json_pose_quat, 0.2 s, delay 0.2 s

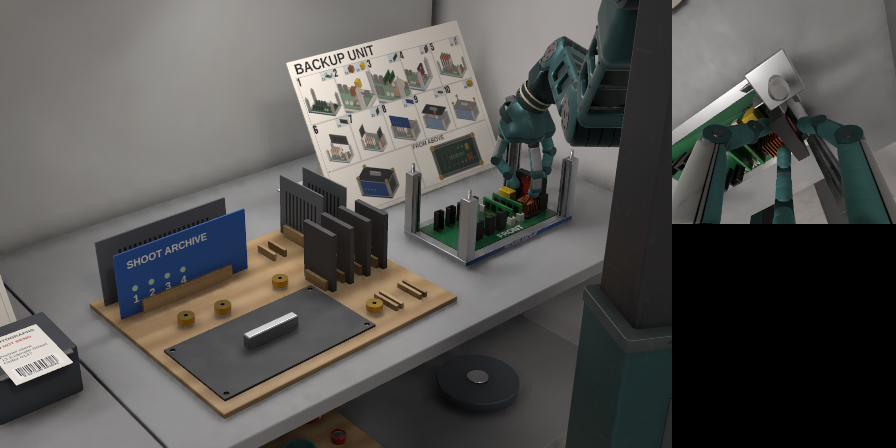R 585 -84 60, -1 -12 -99, -56 -82 10, 35, tips 0 -24 151, 23 13 153, -24 14 153. Base. Camera -926 556 816, 87 -17 -46, -19 -98 -1
{"arm": {"position": [0.585, -0.084, 0.060], "rotation": [0.056, 0.954, -0.294, 0.013], "gripper": 0.035, "thumb": [0.000, -0.024, 0.151], "index": [0.023, 0.013, 0.153], "middle": [-0.024, 0.014, 0.153]}, "base": [0.000, 0.000, 0.000]}

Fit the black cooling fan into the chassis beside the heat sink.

{"arm": {"position": [0.585, -0.083, 0.070], "rotation": [0.056, 0.954, -0.293, 0.012], "gripper": 0.040, "thumb": [0.000, -0.030, 0.153], "index": [0.024, 0.014, 0.153], "middle": [-0.023, 0.013, 0.152]}}
